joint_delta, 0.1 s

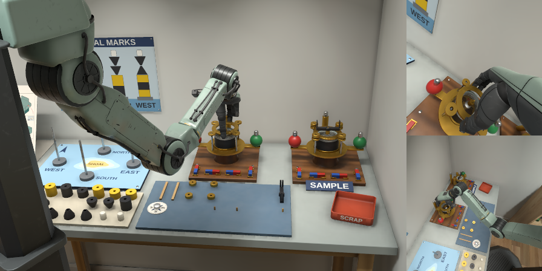R joints -6 34 80 15 -80 -23, 758 148 144, 0 0 -100, 85 52 0, 89, tips 19 1 149, 31 109 150, 8 109 150, -13 51 68. Torso joints 666. Base. Camera -397 -781 878, 66 59 -46, 64 -76 -6

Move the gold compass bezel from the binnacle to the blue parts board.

R501507512500481504485t500515501i499493501m500492499r500500499 B500500500
